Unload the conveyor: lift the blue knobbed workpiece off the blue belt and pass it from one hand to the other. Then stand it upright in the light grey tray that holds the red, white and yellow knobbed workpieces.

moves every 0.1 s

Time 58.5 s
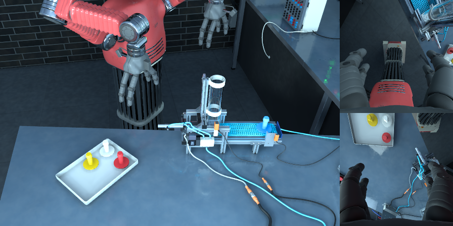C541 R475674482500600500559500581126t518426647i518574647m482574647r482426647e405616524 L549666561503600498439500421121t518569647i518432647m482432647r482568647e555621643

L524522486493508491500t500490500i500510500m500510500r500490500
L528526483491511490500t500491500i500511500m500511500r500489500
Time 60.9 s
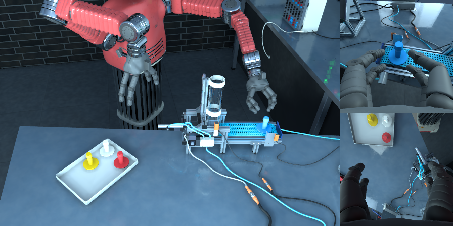C541 R475674482500600500559500581126t518426647i518574647m482574647r482426647e405617524 L603730521514553416401500483046t518531647i518469646m482470647r482530647e580675648

hold
hold
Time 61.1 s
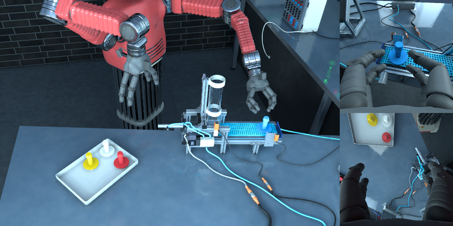C541 R475674482500600500559500581126t518426647i518574647m482574647r482426647e405617524 L603730521514553416401500483046t518531647i518469646m482470647r482530647e580675648

L499497501
hold
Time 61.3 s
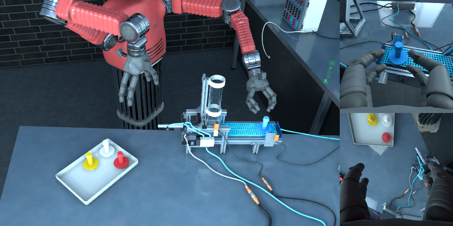C541 R475674482500600500559500581126t518426647i518574647m482574647r482426647e405617524 L603730521514553416401500483046t518531647i518469646m482470647r482530647e580674648

hold
hold
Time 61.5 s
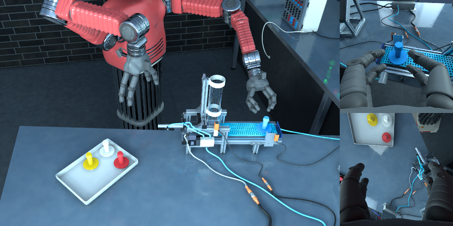C541 R475674482500600500559500581126t518426647i518574647m482574647r482426647e405617524 L603730521514553416401500483046t518531647i518469646m482470647r482530647e580674648

L500501493
L501505485
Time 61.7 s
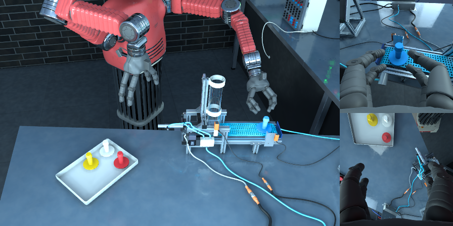C541 R475674482500600500559500581126t518426647i518574647m482574647r482426647e405617524 L603731520514553416401500483046t518531647i518469646m482470647r482530647e580675647

L501509477
L502509475500500499500
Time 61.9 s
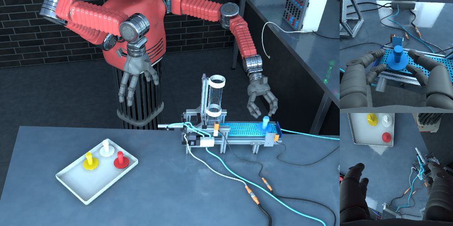C541 R475674482500600500559500581126t518426647i518574647m482574647r482426647e405617524 L604733515514553416401500483046t518531647i518469646m482470647r482530647e577679642

L501509478
L501506482
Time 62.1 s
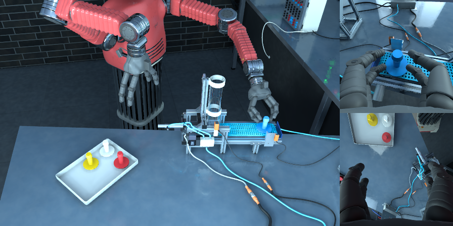C541 R475674482500600500559500581126t518426647i518574647m482574647r482426647e405617524 L604735511514553417401500483046t518531647i518469646m482470647r482530647e574683637

L501504488
L501502492
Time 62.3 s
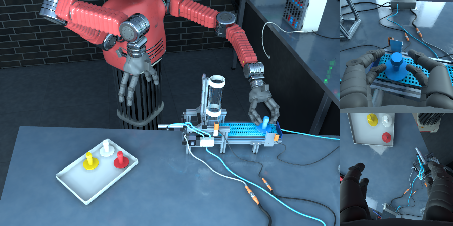C541 R475674482500600500559500581126t518426647i518574647m482574647r482426647e405617524 L604736508514553417401500483046t518531647i518469646m482470647r482530647e572686634

L500501496
hold
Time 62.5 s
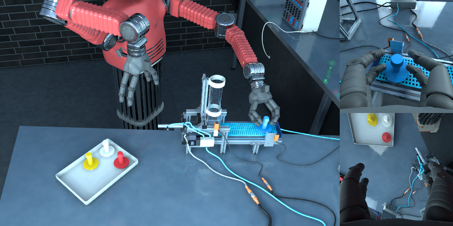C541 R475674482500600500559500581126t518426647i518574647m482574647r482426647e405617524 L604737507514553416401500483046t518531647i518469646m482470647r482530647e571688633

hold
hold
